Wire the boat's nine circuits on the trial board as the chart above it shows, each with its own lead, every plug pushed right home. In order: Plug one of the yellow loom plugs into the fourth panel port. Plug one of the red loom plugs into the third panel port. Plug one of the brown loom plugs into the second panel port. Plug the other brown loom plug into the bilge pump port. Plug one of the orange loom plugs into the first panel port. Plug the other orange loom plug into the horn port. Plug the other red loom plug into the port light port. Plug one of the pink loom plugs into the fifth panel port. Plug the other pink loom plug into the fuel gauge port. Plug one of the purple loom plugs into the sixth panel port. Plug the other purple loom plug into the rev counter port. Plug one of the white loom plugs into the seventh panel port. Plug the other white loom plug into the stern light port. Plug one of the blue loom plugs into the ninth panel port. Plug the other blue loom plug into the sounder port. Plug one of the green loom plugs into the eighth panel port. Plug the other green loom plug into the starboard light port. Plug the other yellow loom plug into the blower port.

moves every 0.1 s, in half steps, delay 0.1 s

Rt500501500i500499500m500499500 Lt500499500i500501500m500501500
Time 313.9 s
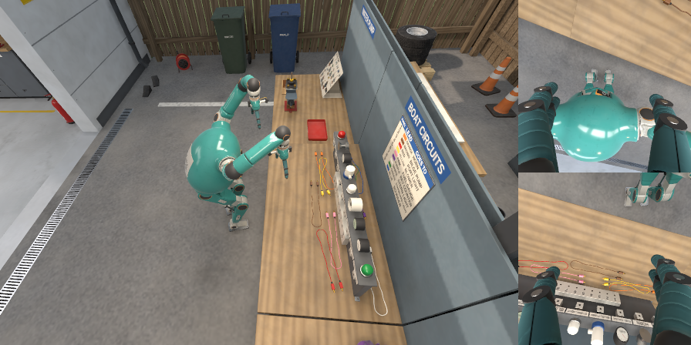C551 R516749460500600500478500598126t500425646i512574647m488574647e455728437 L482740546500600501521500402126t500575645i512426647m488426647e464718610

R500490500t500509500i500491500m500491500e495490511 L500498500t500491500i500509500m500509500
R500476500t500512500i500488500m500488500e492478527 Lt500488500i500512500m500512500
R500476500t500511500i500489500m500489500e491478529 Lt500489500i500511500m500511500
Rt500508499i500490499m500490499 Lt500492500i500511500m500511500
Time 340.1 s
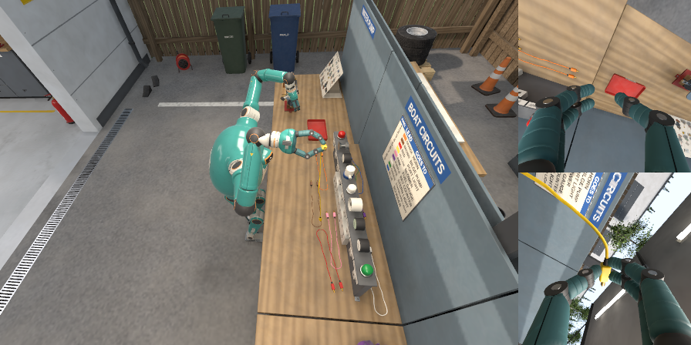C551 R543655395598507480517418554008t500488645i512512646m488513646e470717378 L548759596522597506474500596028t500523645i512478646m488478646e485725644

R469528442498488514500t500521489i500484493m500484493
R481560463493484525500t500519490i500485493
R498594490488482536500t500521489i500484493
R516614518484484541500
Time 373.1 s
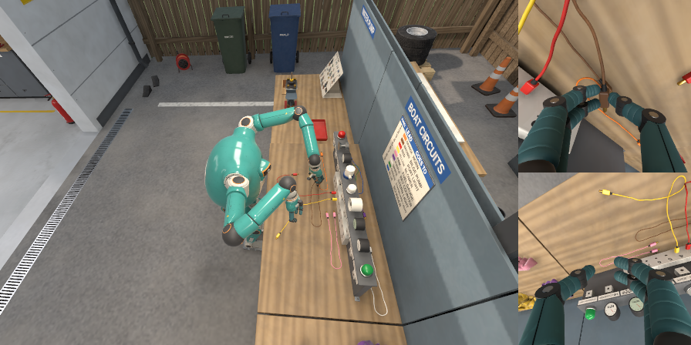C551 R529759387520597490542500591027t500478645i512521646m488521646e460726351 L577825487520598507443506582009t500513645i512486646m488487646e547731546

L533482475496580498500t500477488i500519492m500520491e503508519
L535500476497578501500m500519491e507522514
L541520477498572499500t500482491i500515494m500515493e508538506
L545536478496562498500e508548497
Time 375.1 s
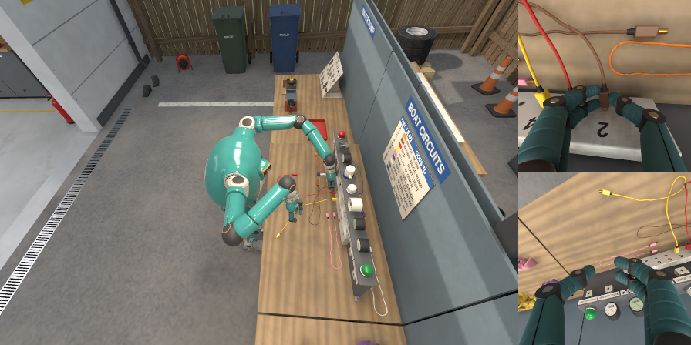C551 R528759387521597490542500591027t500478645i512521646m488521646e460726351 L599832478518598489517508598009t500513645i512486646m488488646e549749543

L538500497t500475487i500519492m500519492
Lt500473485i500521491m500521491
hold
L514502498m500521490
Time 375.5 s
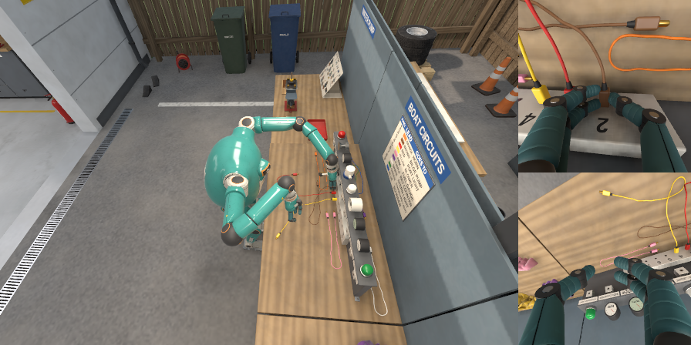C551 R528759387521597490542500591027t500478645i512521646m488521646e460726352 L601832478517598489517508598008t500513644i512486646m488488646e549750541

L503502499
L496502500e500484509
L494502499
L498502499
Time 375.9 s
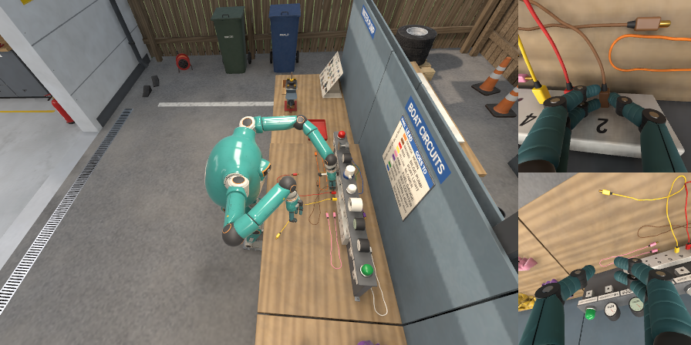C551 R529759387520597490542500591027t500478645i512521646m488521646e460726351 L600832478519598488517508598008t500513644i512486646m488488646e550747543

L503500499t500476487i500518492m500519491
L503500497t500477488m500518492
Lt500481491i500514494m500515494
Lt500478489i500516493m500517493
Lt500475487i500519492m500519491
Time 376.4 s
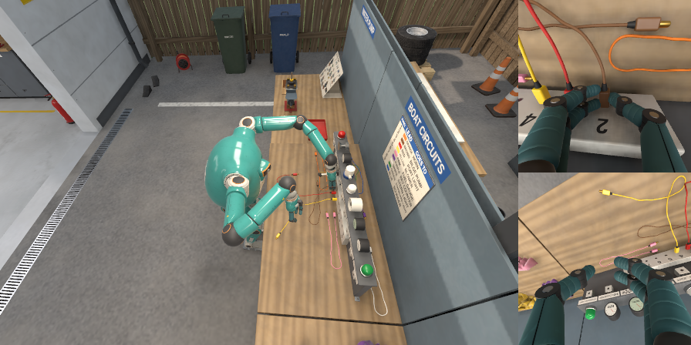C551 R529759387521597490542500591027t500478645i512521646m488521646e460726351 L600832478519598488517508598009t500513645i512486646m488487646e549748543

Lt500480490i500515494m500515493
L501500498t500493497i500505498m500505498
L500500500t500501500i500499500m500499500
L498500499t500502500i500498500m500498500
L497494501500498500500t500503500i500497500m500497500
L487470505500482500500t500504500i500496500m500496500
L476448509500464500500t500506500i500494500m500493500
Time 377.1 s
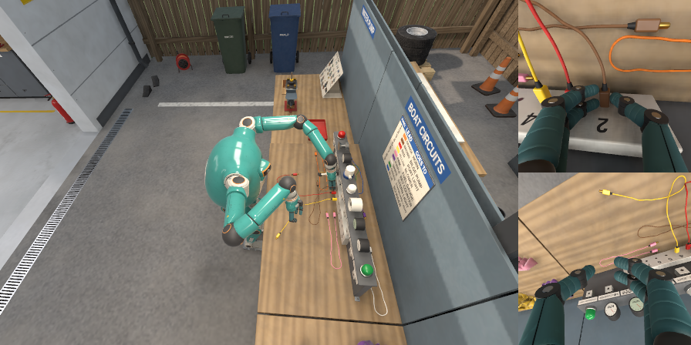C551 R529759387520597490542500591027t500478645i512521646m488521646e460726351 L599830478519598489512509599016t500517645i512483646m488484646e549745544

L469456515502446501500
L465480519504432502500t500504500e494458495
L466496522504426502500e494466489
L466502522501424503500e495476487
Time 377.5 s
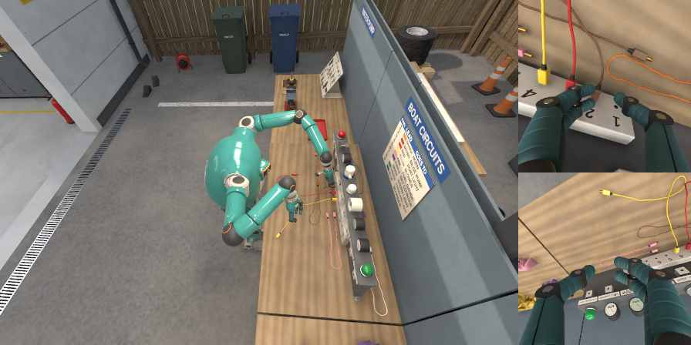C551 R529759387520597490542500591027t500478645i512521646m488521646e460726351 L592823483522598501466507594027t500523645i512478646m488479646e548736544

L468506523501422503500e495484487
L468510523503422503500e497490483
L469514521504424502500
L470516519502424501500
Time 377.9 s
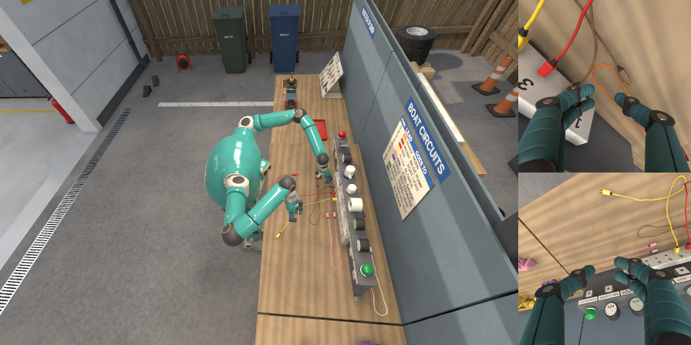C551 R529759387520597490542500591027t500478645i512521646m488521646e460726351 L585825488517598513420506560027t500523645i512478646m488478646e547733541

L472520518502428501500
L477526516501436503500
L486534511501452503500
L494538504501468503500e503522484
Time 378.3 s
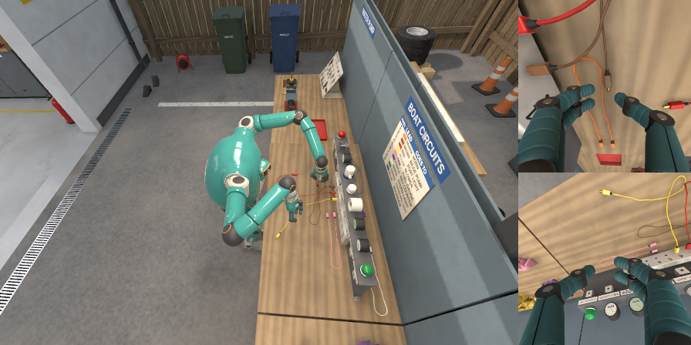C551 R529759387521597490542500591027t500478645i512521646m488521646e460726351 L580831491508598520402505518027t500523645i512478646m488478646e548736539

L499526502500484500500
hold
L500500500
hold
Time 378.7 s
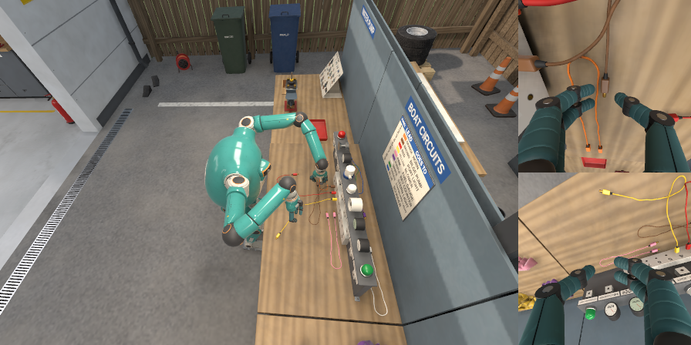C551 R529759387521597490542500591027t500478645i512521646m488521646e460726351 L580834491507598520401505511027t500523645i512478646m488478646e548738538

L500504500
L502520501
L503536503502502501500
L503538503
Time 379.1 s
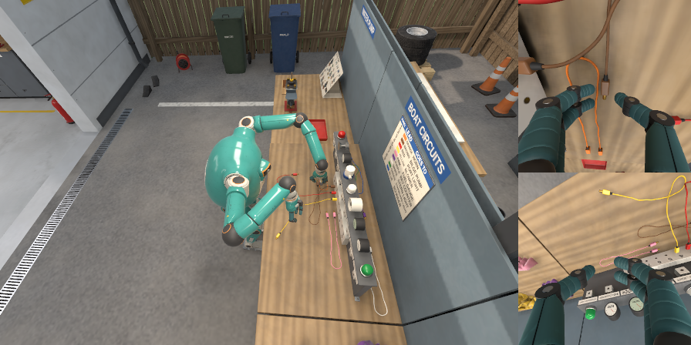C551 R529759387520597490542500591027t500478645i512521646m488521646e460726351 L580838492507598521401504511027t500523645i512478646m488478646e548741537

L501534503
L500528500
L500522500
L500512500
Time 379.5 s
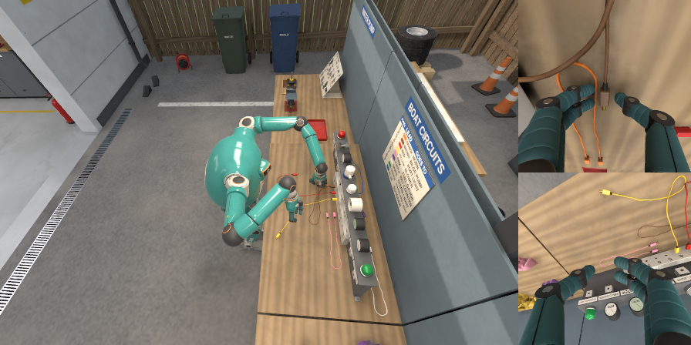C551 R529759387521597490542500591027t500478645i512521646m488521646e460726351 L580844492507598521401504512027t500523645i512479646m488478646e549745536

Li500499501
Lt500496499i500502500m500503499
Lt500491498i500506499m500507498
Lt500485495i500510497m500511496
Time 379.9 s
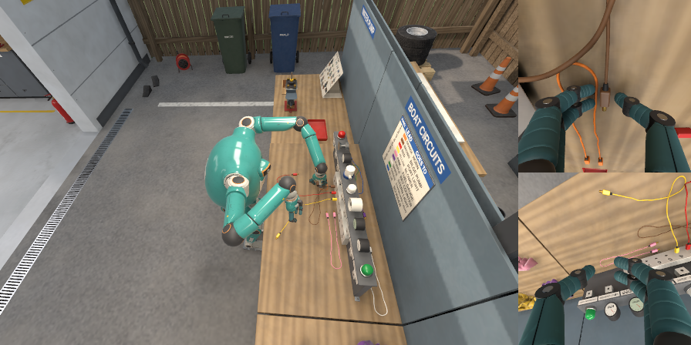C551 R529759387520597490542500591027t500478645i512521646m488521646e460726351 L581844492507598521401505512023t500520644i512479645m488481645e549745536

L498506499t500479491i500517495m500517494
R500498500 L495502498t500479490i500520494m500518494
Lt500481491i500518495m500517494
L498504499i500518494m500517493
